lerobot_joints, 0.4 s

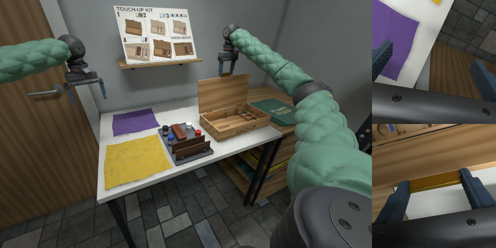R joints 90 70 -64 72 81 -114 9, 755 -783 290, 0 0 -100, 16 99 0, 70. L joints 101 14 -88 70 98 -97 57, 904 -66 247, 0 0 -100, 0 100 0, 110. Torso joints 541. Base. Head -35 32. Camera 137 -58 521, 69 -48 -54, -57 -82 0
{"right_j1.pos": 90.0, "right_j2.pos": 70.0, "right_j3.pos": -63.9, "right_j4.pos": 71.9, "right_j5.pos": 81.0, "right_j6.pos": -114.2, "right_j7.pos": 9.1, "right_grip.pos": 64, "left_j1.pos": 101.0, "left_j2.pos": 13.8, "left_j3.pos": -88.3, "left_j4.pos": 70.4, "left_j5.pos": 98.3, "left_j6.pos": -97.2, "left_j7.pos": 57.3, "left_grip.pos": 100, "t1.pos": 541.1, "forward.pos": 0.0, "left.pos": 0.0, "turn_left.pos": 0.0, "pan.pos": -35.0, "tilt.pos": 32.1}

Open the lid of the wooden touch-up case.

{"right_j1.pos": 89.8, "right_j2.pos": 70.2, "right_j3.pos": -63.7, "right_j4.pos": 72.3, "right_j5.pos": 81.1, "right_j6.pos": -114.1, "right_j7.pos": 9.3, "right_grip.pos": 59, "left_j1.pos": 100.9, "left_j2.pos": 13.8, "left_j3.pos": -88.3, "left_j4.pos": 70.4, "left_j5.pos": 98.3, "left_j6.pos": -97.2, "left_j7.pos": 57.3, "left_grip.pos": 100, "t1.pos": 541.1, "forward.pos": 0.0, "left.pos": 0.0, "turn_left.pos": 0.0, "pan.pos": -34.9, "tilt.pos": 32.1}
